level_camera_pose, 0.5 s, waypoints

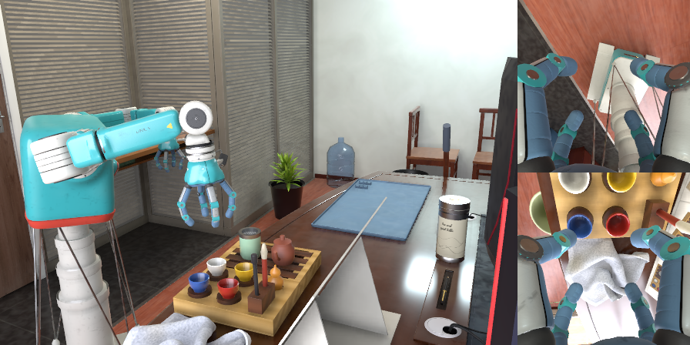R -117 342 905, 8 99 -6, 35 -9 -93, 70, tips 0 -41 123, 41 0 124, 0 42 123, -42 0 123. L -380 456 1793, 0 100 1, 99 0 -10, 68, tips 0 41 123, 41 0 123, 0 -41 123, -41 0 123. Base. Camera 564, -1 26 96, 100 3 0
R471586476508599494535491407070t500500500i500500500m500500500r500500500 L405614698500600501599500490068t500500500i500500500m500500500r500500500 B500500500

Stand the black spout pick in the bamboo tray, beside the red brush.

done
